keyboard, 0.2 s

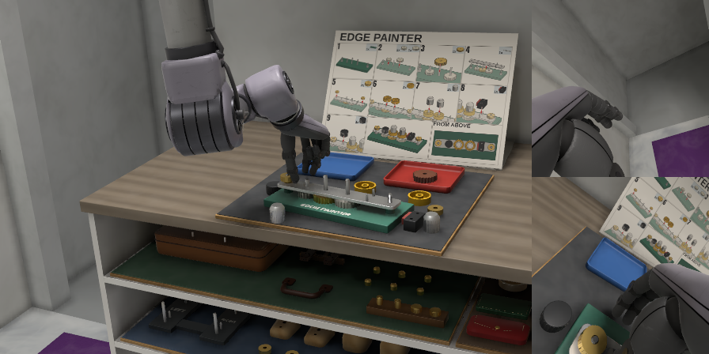R 36 532 1401, 0 100 0, 58 0 81, 35, tips 13 22 124, 23 72 125, 5 72 125, -11 40 66, -27 38 59. L -717 369 1671, 0 100 0, -11 0 -99, 96, tips 15 12 123, 26 -105 124, 5 -106 125, -16 -106 122, -40 -102 103. Base. Camera 599, -2 36 93, 100 7 0

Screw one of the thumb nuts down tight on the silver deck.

R> a16 s1 z3
